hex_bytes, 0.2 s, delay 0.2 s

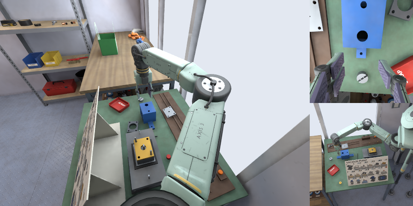R -61 458 582, 0 100 0, -95 0 -33, 58. Base. Head 0 42. Camera 586, 0 67 74, 100 0 0

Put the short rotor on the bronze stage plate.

69E8118A780D79880184B800800800800800
